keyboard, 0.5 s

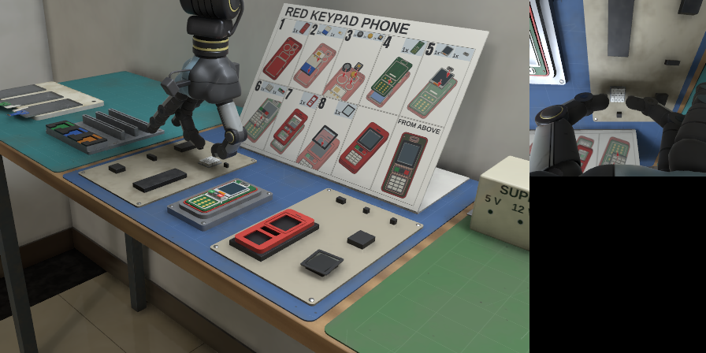R -93 367 923, -4 100 4, -74 -6 67, 25, tips 0 -26 158, 30 125 157, 0 23 160, -30 124 157. Camera 398, 1 41 91, 100 -3 0

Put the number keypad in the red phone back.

> f1 w3 x1
